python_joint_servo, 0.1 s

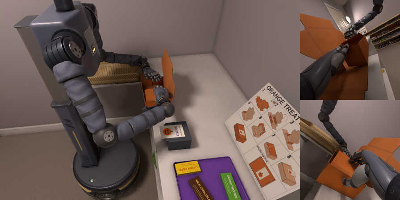R joints 21 32 -42 87 113 -61 -88, 418 -33 888, -5 61 -79, -7 79 61, 57, tips 15 11 125, 21 83 125, 5 82 125, -13 83 122, -27 85 109. L joints -5 21 4 80 100 -78 -93, 393 193 807, 10 -63 -77, -33 71 -62, 28, tips 52 -105 74, 27 -143 97, 4 -153 102, -17 -144 98, -40 -124 84. Torso joints 787. Base. Camera 344 -847 1602, 3 74 -67, 100 -7 -3
right.servo_j([0.365, 0.557, -0.729, 1.525, 1.972, -1.070, -1.541])
right.gripper.move(0.057)
right.move_thumb(0.015, 0.011, 0.125)
right.move_index(0.021, 0.083, 0.125)
right.move_middle(0.005, 0.082, 0.125)
right.move_ring(-0.013, 0.083, 0.122)
right.move_little(-0.027, 0.085, 0.109)
left.servo_j([-0.095, 0.372, 0.074, 1.391, 1.750, -1.365, -1.619])
left.gripper.move(0.028)
left.move_thumb(0.052, -0.105, 0.074)
left.move_index(0.027, -0.143, 0.097)
left.move_middle(0.004, -0.153, 0.102)
left.move_ring(-0.017, -0.144, 0.098)
left.move_little(-0.040, -0.124, 0.084)
torso.move(0.787)
base.move(0.000, 0.000, 0.000)

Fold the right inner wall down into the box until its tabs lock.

right.servo_j([0.424, 0.574, -0.805, 1.577, 1.836, -1.022, -1.393])
right.gripper.move(0.058)
right.move_thumb(0.015, 0.010, 0.125)
right.move_middle(0.005, 0.084, 0.126)
right.move_little(-0.027, 0.086, 0.110)
left.servo_j([-0.076, 0.376, 0.058, 1.359, 1.735, -1.365, -1.585])
left.move_middle(0.005, -0.153, 0.102)
left.move_little(-0.043, -0.116, 0.092)
